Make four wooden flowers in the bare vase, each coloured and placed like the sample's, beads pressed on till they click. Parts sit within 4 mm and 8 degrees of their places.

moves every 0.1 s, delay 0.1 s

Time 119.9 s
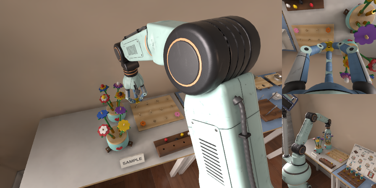C546 R490620359514599493404516524020t500484647i516509647m483510647e523527294 E484546

R454477483497498497500
R453478483498498497500
R453479483498498498500
R452482483497498498500
R451488483498498498500
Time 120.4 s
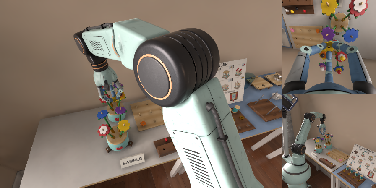C546 R467609350520598490404521521020t500484647i516509647m483510647e513531293 E484546

R453496483498498498500
R469509486
R488519491
R498514496
hold
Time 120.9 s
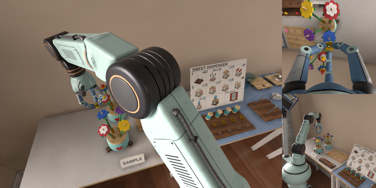C546 R451611343523597488405524518020t500484647i516509647m483510647e501539293 E484546

hold
R500500500
R501502500
R503508497500500499500
R505514495
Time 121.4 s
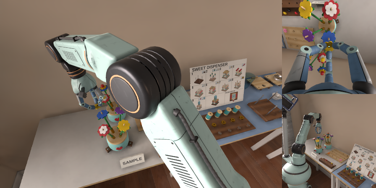C546 R451613343522597488405524518020t500484647i516509647m483510647e501539293 E484546

R505515495
R505513497
R503510498
R502508499499500500500
R502509499
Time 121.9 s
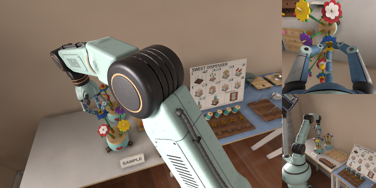C546 R453620341523597488405525518020t500484647i516509647m483510647e502538292 E484546

R502510499
R501507499
hold
hold
R500500500
R500499500t500504497i493495495m508495495
